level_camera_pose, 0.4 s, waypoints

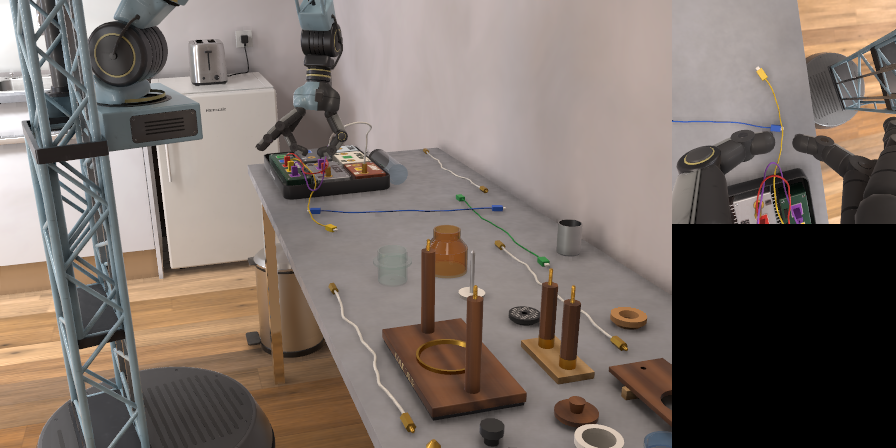R -73 443 1755, -12 96 -25, -99 -12 -1, 20, tips 0 -23 158, 30 124 157, 0 21 160, -30 125 157. Base. Camera 599, -1 33 94, 100 3 0
R482611689488596475401488499020t500500500i500500500m500500500r500500500 B500500500

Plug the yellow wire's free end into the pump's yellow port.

R488633665514587453411490455020t500501500r500499501
